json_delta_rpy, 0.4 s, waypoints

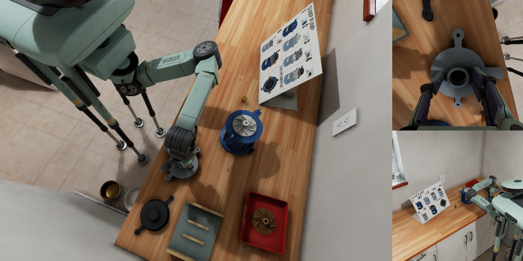R 604 -197 52, 0 0 -100, -95 30 0, 62. Base. Camera 725 -351 798, -17 37 -91, 89 46 2

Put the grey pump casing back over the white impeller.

{"arm": {"position": {"x": -0.8, "y": -0.2, "z": -0.7}, "grip": 0.30}, "base": {"forward": 0.1, "left": -0.1, "turn_left": 0.0}}
